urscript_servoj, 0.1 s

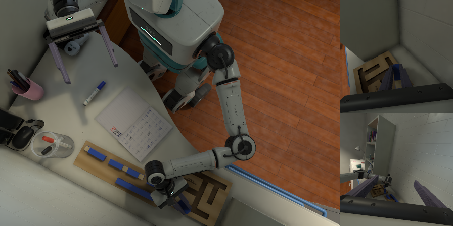R joints 66 21 -18 129 -106 74 16, 395 22 433, 39 92 -9, 92 -39 7, 128. L joints 75 59 -74 94 -140 110 106, 509 526 81, 10 70 -71, 99 -15 0, 21. Torso joints 213. Base. Camera 429 350 1104, -14 -12 -98, -69 72 1
servoj([1.1603, 0.3666, -0.3130, 2.2541, -1.8569, 1.2989, 0.2841]) # right
rq_move(0) # right
servoj([1.3074, 1.0255, -1.2855, 1.6400, -2.4506, 1.9278, 1.8420]) # left
rq_move(214) # left
set_torso([0.213])
set_base([0.000, 0.000, 0.0000])

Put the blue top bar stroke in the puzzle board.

servoj([1.1640, 0.3661, -0.3126, 2.2520, -1.8555, 1.3001, 0.2851]) # right
servoj([1.4053, 1.0146, -1.4041, 1.5185, -2.3814, 1.9338, 1.9248]) # left
rq_move(255) # left
set_torso([0.212])
set_base([0.000, 0.000, 0.0001])
